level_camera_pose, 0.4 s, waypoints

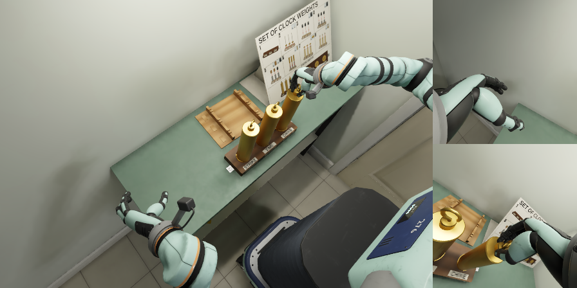R 267 621 508, 0 100 0, -38 0 92, 11, tips 12 27 104, 20 49 105, 6 52 105. L -142 544 147, -7 64 76, 100 0 9, 66, tips 13 0 105, 20 -79 106, 5 -79 105. Base. Camera 866, 2 89 46, 100 -2 0
R567655377500600500462500592011t500500500i500500500m500500500 L465636287493564576600500509066t500500500i500500500m500500500 B500500500

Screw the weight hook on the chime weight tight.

R567655377501600500434500575016t500497500i501502500m500502500
